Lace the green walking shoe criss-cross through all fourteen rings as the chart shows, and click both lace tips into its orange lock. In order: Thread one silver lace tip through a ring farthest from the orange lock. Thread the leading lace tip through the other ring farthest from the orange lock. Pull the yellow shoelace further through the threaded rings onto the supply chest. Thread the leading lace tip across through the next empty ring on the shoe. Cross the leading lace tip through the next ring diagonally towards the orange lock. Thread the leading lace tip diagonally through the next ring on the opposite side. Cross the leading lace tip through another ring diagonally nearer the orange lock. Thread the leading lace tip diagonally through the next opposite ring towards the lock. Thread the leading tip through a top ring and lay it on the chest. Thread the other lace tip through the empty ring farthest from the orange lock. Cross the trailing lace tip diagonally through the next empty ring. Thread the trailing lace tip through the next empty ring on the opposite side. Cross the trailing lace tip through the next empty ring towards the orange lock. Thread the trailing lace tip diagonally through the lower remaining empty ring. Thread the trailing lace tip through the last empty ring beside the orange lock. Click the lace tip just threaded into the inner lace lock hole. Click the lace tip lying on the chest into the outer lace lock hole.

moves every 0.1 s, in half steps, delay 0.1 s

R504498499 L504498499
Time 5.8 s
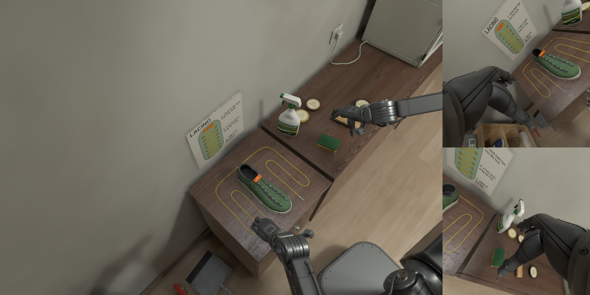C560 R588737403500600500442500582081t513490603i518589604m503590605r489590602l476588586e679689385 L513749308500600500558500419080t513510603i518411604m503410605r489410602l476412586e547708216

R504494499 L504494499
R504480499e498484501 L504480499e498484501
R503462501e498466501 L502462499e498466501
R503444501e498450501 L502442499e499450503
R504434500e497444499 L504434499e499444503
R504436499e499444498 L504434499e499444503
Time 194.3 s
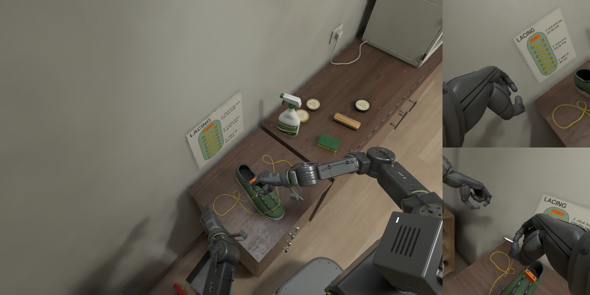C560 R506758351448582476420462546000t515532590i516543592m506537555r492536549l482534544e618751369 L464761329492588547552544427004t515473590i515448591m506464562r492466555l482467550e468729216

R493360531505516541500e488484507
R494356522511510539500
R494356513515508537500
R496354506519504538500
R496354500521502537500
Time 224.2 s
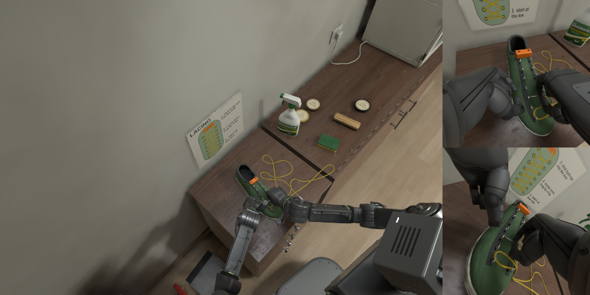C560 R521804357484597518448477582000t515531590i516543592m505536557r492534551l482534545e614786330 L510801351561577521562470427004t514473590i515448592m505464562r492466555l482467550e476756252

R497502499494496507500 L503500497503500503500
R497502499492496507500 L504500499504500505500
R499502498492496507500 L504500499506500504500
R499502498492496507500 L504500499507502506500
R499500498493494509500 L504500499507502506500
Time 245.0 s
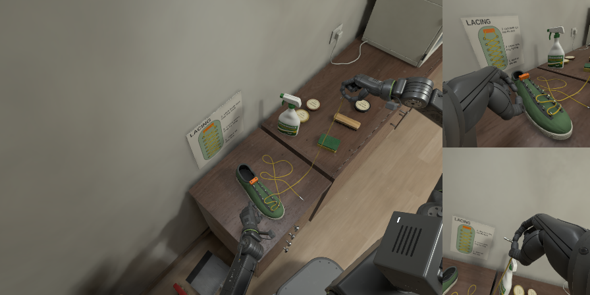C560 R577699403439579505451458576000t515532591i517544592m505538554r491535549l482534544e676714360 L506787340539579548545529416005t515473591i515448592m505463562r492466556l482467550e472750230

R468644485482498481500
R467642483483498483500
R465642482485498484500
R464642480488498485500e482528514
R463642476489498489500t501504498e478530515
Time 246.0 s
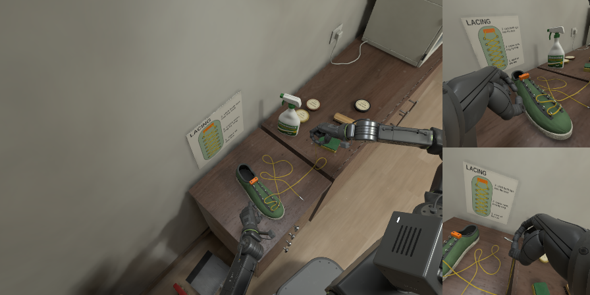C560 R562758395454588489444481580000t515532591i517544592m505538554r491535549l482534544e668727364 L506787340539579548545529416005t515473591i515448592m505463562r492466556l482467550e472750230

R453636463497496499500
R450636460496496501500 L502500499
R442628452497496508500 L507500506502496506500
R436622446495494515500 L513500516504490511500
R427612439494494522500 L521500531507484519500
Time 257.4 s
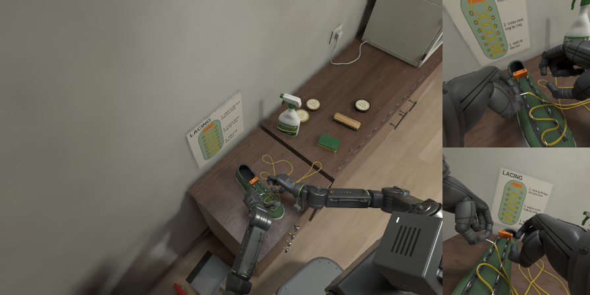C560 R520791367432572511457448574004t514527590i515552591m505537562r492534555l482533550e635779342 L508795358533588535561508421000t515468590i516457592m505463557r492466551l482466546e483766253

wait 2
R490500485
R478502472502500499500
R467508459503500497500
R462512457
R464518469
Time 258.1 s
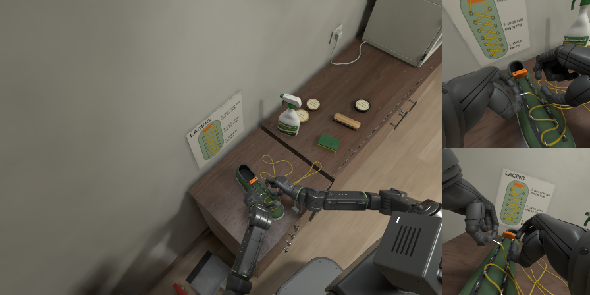C560 R516792363432573512457448573004t514527590i515552591m505537562r492534555l482533550e631782339 L508795358533588535561508421000t515468590i516457592m505463557r492466551l482466546e483766253

R469520482
Re480502497
hold
hold
Rt500502500i500498500
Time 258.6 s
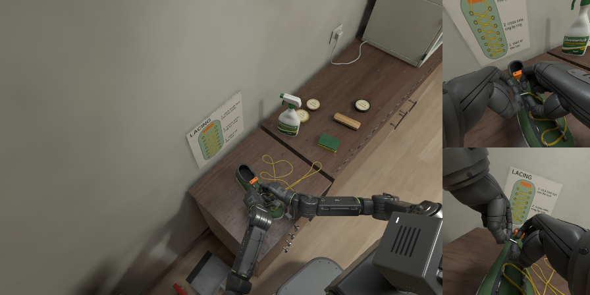C560 R511795360433573512456448573004t514527590i515552591m505537562r492534555l482533550e627783337 L508795358533588535561508421000t515468590i516457592m505463557r492466551l482466546e483766253

Rt500504500i500495500
hold
Rt500504500i500495500
Ri500495500
Rt500503500
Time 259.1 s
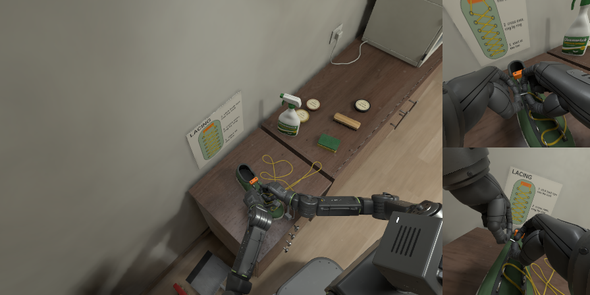C560 R511795360433573512456448573000t514532591i516546592m505537562r492534555l482533550e627783338 L508795358533588535561508421000t515468590i516457592m505463557r492466551l482466546e483766253

Rt500503500i500496500 Lt500499500i500502498
Rt500502500i500500499 Li500501499
Rt501502498i501497498l501500499 Lt500501500i500499500
Rt501503497i501495497m500500497r500500498l501500498 Lt500501500
Lt500503500i500497501
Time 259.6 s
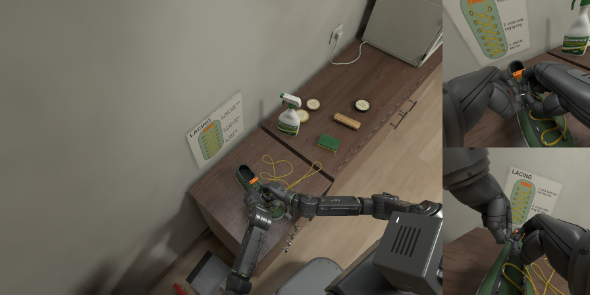C560 R511795360433573512456448573000t514533591i516545592m506537561r492534555l482533549e627783338 L508795358533588535561508421000t515469591i516456592m505463557r492466551l482466546e483766253

Rt501504498r500500498l500500498 Lt500503500
Rm500500497r500500498l500500498 Lt500505500i499493500m500500501r500500501l500500501
Rr500500498 Lt500503500m500500503r500500502l500501502
Rm500500497r500500498l501500498 Lt500501500i499495499m500500504r500501502
Lr500501502l501501502
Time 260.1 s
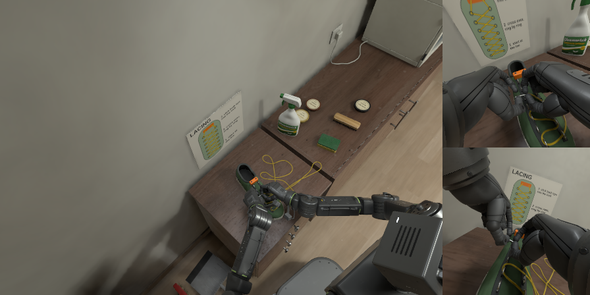C560 R511795360433573512456448573000t514532591i516544592m506537557r492534552l482533547e627783338 L508795358533588535561508421005t515474591i515449592m505463560r492466552l482467548e483766253

Rm500500498r500500498l500500498 L499498498501500497500m500500502r500500502
L490490491r500500502l500500501
L481484484502502493500m500500501l500500501
R502500499503502497500 L482490486506504487500r500500501l500500501
R503500501505504491500m500501499r500501499l500501499 L484500493509504479500e484486476
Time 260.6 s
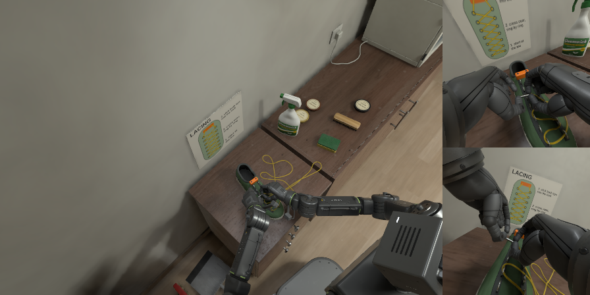C560 R511795360433573512456448573000t514532591i516544592m506537555r492534550l482533545e627783338 L506793357536586535561507421005t515473591i515448592m505464562r492466555l482467549e482764250

R503498501508506488500 L491512499511506474500e490492480
R503498503509508486500 L493516503511506472500
R503498503511508485500 L495518504512506471500
R504498505511508485500r500501499l500501500 L493516505512506471500
R506498504511508485500 L493516505512506471500
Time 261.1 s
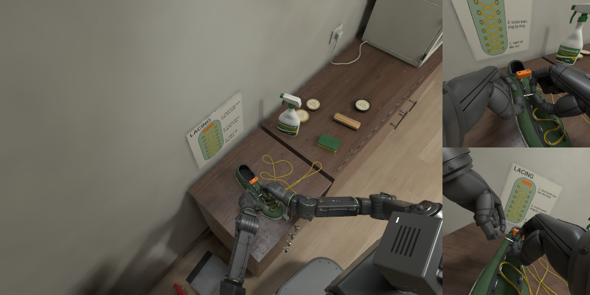C560 R512796361441578520455447572000t514532591i516544592m506538554r492535549l482534544e624783338 L505796357553575539558501419005t515473591i515448592m505464562r492466555l482467550e480763247

R505498502511508485500 L493516505512506471500
R505498502511508485500 L495516504511506474500
R505498502511508485500 L495512504511504479500
R506500504511508485500 L497508503508502486500
R506500504509508486500
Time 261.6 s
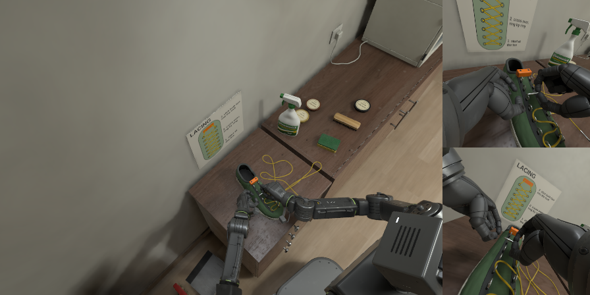C560 R513796362451582529453447570000t514532591i516544592m506538554r492535548l482535544e621783338 L504799359567562542555498416005t515473591i515448592m505464562r492466555l482467550e479761247

R503498503509508486500
R503498503511508485500
R503498503511508485500
R505500502511510483500
R505500502511510483500
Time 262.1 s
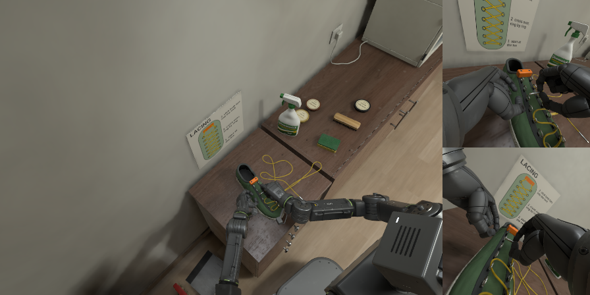C560 R514796364462584538451447569000t514532591i516544592m506538554r492535548l482535544e617783337 L504799359567561542555498416005t515473591i515448592m505464562r492466555l482467550e479761247

R505500502511508485500
R504500505511508485500
R504498505509508486500
R504498505509508486500e479502485
R505502502509508486500
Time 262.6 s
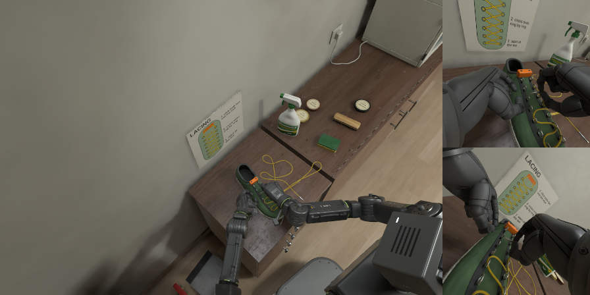C560 R515796365474585546450447569000t514532591i516544592m506538554r492535548l482535544e613783336 L504799359567561542555498416005t515473591i515448592m505464562r492466555l482467550e479761247

R505512502508506488500
R504520500507506491500
R504520500
L502498499
hold
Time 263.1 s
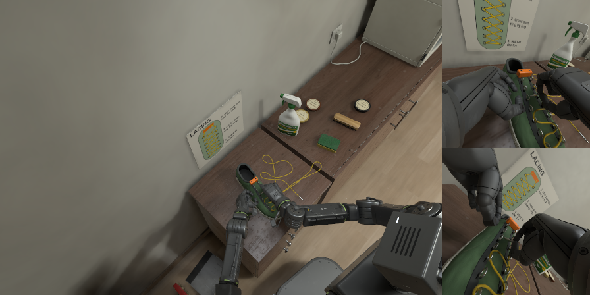C560 R515799365481584550449448568000t514532591i516544592m506538554r492535548l482535544e612783334 L504799359567561542555498416005t515473591i515448592m505464562r492466555l482467550e479761247

R502500499
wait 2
R502500499499498503500
R502500499498496505500 L504500499501500502500
R499502498496494506500 L504500499503500503500
R497504497496494506500 L506500498506498504500
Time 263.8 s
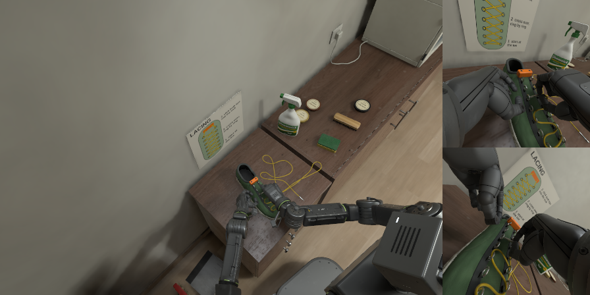C560 R515800365478585549449448568000t514532591i516544592m506538554r492535548l482535544e613784334 L504799359567561543555498416005t515473591i515448592m505464562r492466555l482467550e479761247

R497504497497494508500 L506500498509498505500
R497504497497494510500 L506500500509498505500
R497504497497492510500 L506502500509498507500
R497504499499492509500 L506502500509498507500
R497502499500492511500 L506502500509498507500
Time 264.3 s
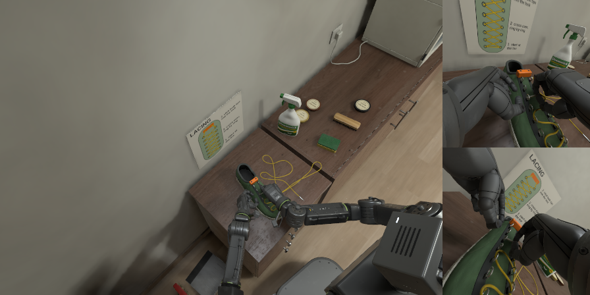C560 R514801365471584546448446566000t514532591i516544592m506538554r492535548l482535544e614784334 L504799359564561547556506417005t515473591i515448592m505464562r492466555l482467550e481764245

R497502497500492511500 L506502498509498507500
R497502497500492511500 L506500498509498507500
R497502497500492511500 L506502498509498507500
R497502497500492511500 L506502500509498505500
R496502495500494511500 L506502500509498505500
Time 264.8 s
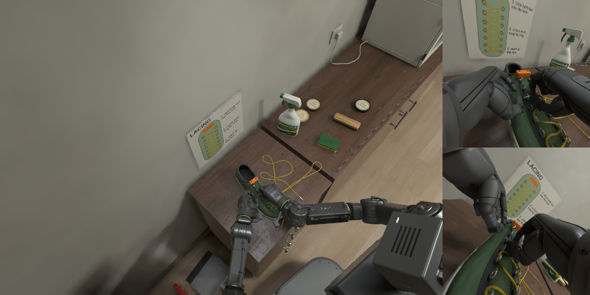C560 R512801364463582544449442564000t514532591i516544592m506538554r492535548l482535544e617784334 L505800359561560552556513418005t515473591i515448592m505464562r492466555l482467550e484767243

R494502496500494511500 L504500500508498503500
R496502495500494511500 L504500499506498504500
hold
R499500498500496504500
hold
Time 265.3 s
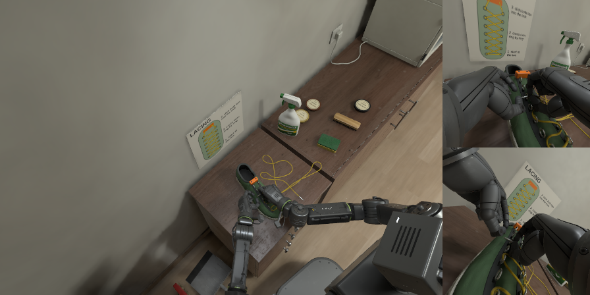C560 R511802364456579543450439562000t514532591i516544592m506538554r492535548l482535544e618784334 L505800359559560555557518420005t515473591i515448592m505464562r492466555l482467550e486769242

hold
hold
L508506503501498497500
L513512510
L517516515501498497500
L517514515501498497500
